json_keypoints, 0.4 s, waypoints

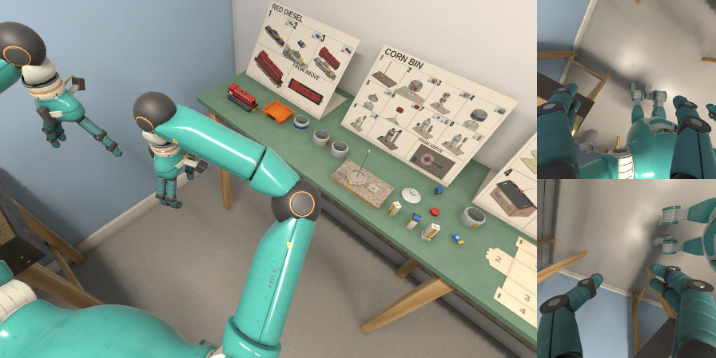R 440 -3 1022, 1 1 -100, -100 8 -1, 65, tips 0 -42 145, 12 41 146, -12 41 146. L 454 223 1098, 0 0 -100, 0 -100 0, 126, tips 0 75 145, 12 -74 147, -12 -74 147. Base. Camera 95 -272 1588, 60 10 -80, 22 -98 4
{"right": {"points": [438.6, -4.2, 1142.1, 482.4, -6.6, 1022.6, 397.5, 0.1, 1021.7], "thumb": [0.0, -41.8, 145.3], "index": [11.5, 40.5, 146.4], "middle": [-11.5, 40.5, 146.4]}, "left": {"points": [453.7, 223.0, 1218.2, 454.1, 149.8, 1098.3, 454.0, 295.9, 1098.1], "thumb": [0.0, 75.1, 145.4], "index": [11.5, -74.1, 146.5], "middle": [-11.5, -74.1, 146.5]}, "base": [0.0, 0.0, 0.000]}

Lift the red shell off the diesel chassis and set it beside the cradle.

{"right": {"points": [439.8, -3.9, 1141.4, 483.4, -6.3, 1021.8, 398.2, 0.3, 1021.1], "thumb": [0.0, -41.2, 145.3], "index": [11.5, 40.6, 146.8], "middle": [-11.5, 40.6, 146.8]}, "left": {"points": [455.6, 222.9, 1217.5, 455.7, 149.7, 1097.5, 455.5, 295.8, 1097.4]}, "base": [71.9, 22.1, -0.068]}
